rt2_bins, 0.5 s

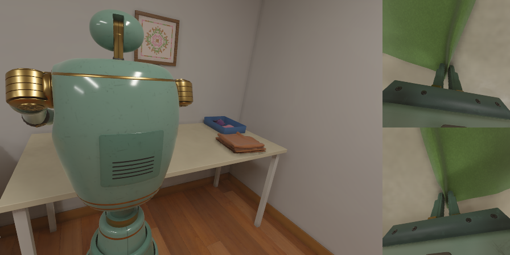R 604 -119 15, 18 0 -98, 98 0 18, 11. L 609 134 15, 19 0 -98, -98 1 -19, 11. Base. Camera -659 135 564, 80 -51 -31, -50 -86 11

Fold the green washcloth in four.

0 130 128 129 128 118 128 230 129 128 128 128 118 128 230 128 128 128
